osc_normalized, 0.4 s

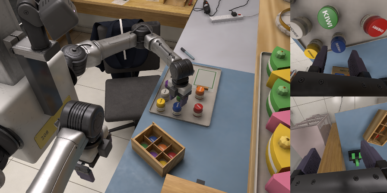R 340 -131 303, 0 0 -100, 0 100 0, 94. L 456 355 98, 0 0 -100, 89 -46 0, 50. Camera 592 -395 877, -26 66 -71, 94 34 -3

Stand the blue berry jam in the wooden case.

[0.000, 0.000, 0.000, 0.000, 0.000, 0.000, -1.00, 0.000, 0.005, -0.075, 0.004, -0.002, 0.000, -0.07]
